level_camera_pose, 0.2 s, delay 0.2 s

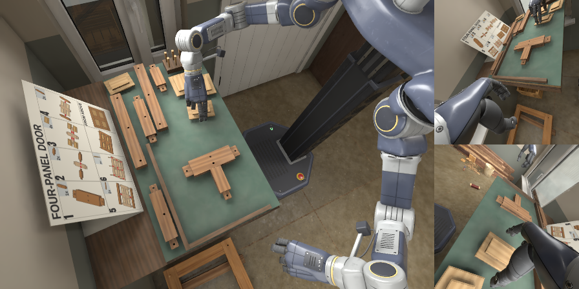R -3 765 485, 0 100 0, 23 0 -97, 96, tips 15 -12 123, 24 105 125, 6 106 125, -10 40 66, -21 39 60. L 255 682 -23, 0 100 0, 94 0 -34, 46, tips 15 -16 124, 24 -77 125, 6 -77 125, -10 -40 66, -22 -39 60. Base. Camera 825, 7 92 39, 100 -8 0
R499691371500600500523500403096t500500500i500500500m500500500r500500500l500500500 L564671244500600500594500466046t500500500i500500500m500500500r500500500l500500500 B500500500

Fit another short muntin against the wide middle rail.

R494688375500600500524500403096t500502501i500499500m500497500
